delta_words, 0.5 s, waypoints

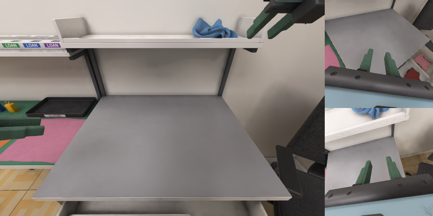R 222 36 338, 0 68 73, 100 1 0, 37. L -284 208 217, 61 51 61, 71 0 -70, 30. Base. Head 0 36. Camera 539, 0 59 81, 100 0 0

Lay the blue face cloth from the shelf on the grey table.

R left 7 up 64 away 89 tipaway 10 L right 0 E500501
